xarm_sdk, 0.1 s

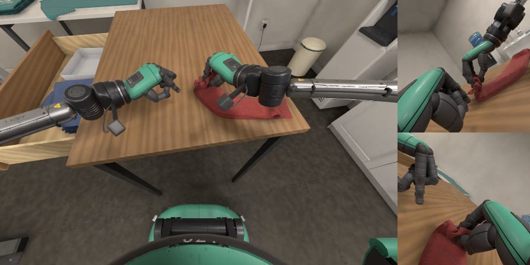R 554 -28 885, 46 32 -83, 68 47 56, 2, tips 16 37 125, 22 53 126, 4 54 127, -13 47 122, -27 49 109. L 500 69 891, 41 -58 -70, -41 57 -71, 0, tips 21 -44 81, 17 -48 125, 6 -44 74, -10 -40 66, -22 -39 60. Base. Head 0 46. Camera 177 0 1185, 51 0 -86, 0 -100 0
right.set_servo_cartesian([553.6, -28.1, 884.9, 146.2, -0.1, 124.6])
right.set_gripper_position(14)
right.move_thumb(15.5, 36.6, 124.7)
right.move_index(21.7, 52.8, 126.4)
right.move_middle(3.7, 53.5, 127.1)
right.move_ring(-13.1, 47.4, 121.6)
right.move_little(-27.4, 49.3, 109.3)
left.set_servo_cartesian([500.1, 69.0, 890.9, -134.6, -0.6, -144.4])
left.set_gripper_position(0)
left.move_thumb(21.1, -44.2, 80.8)
left.move_index(17.5, -48.1, 124.7)
left.move_middle(6.1, -43.8, 74.4)
left.move_ring(-10.0, -39.9, 66.4)
left.move_little(-22.1, -38.7, 59.5)
base.move(0.0, 0.0, 0.0)
head.move(0.1, 45.9)

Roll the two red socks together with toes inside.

right.set_servo_cartesian([547.6, -32.2, 883.8, 141.2, -0.3, 124.6])
right.set_gripper_position(0)
right.move_thumb(20.8, 80.4, 99.8)
right.move_index(17.9, 24.5, 112.3)
right.move_middle(4.8, 38.4, 118.9)
right.move_ring(-12.8, 47.4, 121.6)
right.move_little(-27.4, 49.5, 109.2)
left.set_servo_cartesian([500.2, 69.0, 890.8, -134.6, -0.6, -144.4])
left.move_thumb(21.1, -44.1, 80.8)
left.move_index(17.5, -47.9, 124.7)
left.move_middle(6.2, -43.1, 74.7)
left.move_ring(-10.0, -40.2, 66.6)
left.move_little(-22.3, -38.4, 59.5)
base.move(0.0, 0.2, 0.0)
head.move(0.1, 45.8)
